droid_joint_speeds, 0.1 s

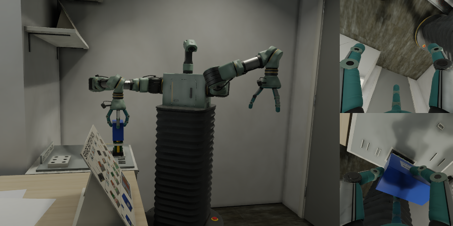R joints 89 60 -84 126 -126 116 -5, 391 -281 183, -1 0 -100, -84 -54 1, 64, tips 0 -38 144, 35 22 145, -35 21 144. L joints 98 1 66 107 18 143 101, 330 501 334, 0 0 -100, 0 -100 0, 142, tips 0 82 147, 71 -41 147, -71 -41 147. Torso joints 328. Base. Camera 1740 537 470, -93 -35 -13, -36 93 3

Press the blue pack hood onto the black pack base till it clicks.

[-0.01, -0.01, 0.01, 0.03, 0.00, 0.00, 0.04, 0.66, 0.000, 0.000, 0.000, 0.000, 0.000, 0.000, 0.000, 0.000, 0.000, 0.00, 0.00, 0.00, 0.00, 0.00, 0.00, 0.00, 0.00, 0.000, 0.000, 0.000, 0.000, 0.000, 0.000, 0.000, 0.000, 0.000, 0.000, 0.000, 0.000, 0.00]
